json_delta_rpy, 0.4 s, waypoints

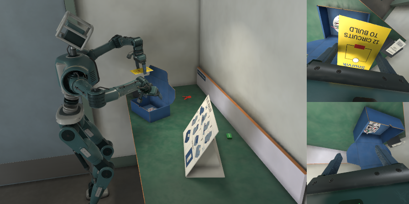R 496 -212 227, 38 59 -71, -85 53 -1, 93. L 461 86 308, 9 4 -100, -33 94 1, 99. Base. Camera 289 -1830 944, 11 90 -42, 99 -15 -6

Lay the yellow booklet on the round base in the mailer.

{"right": {"position": {"x": 0.3, "y": 0.0, "z": -0.2}}, "left": {"position": {"x": 16.1, "y": -76.1, "z": -124.8}, "rotation": {"roll": -0.4, "pitch": -0.1, "yaw": 4.3}, "grip": 0.87}}
